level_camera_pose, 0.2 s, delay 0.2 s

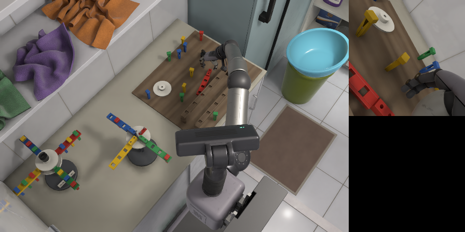R 120 1426 1038, 5 100 0, -92 5 39, 43, tips 12 14 104, 20 69 106, 5 70 105, -8 34 55. Base. Camera 2282, -3 88 47, 100 4 0
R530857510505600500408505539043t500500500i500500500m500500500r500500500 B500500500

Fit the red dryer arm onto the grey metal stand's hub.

R529862509500600500408501540027t500507500i500490500m500490500
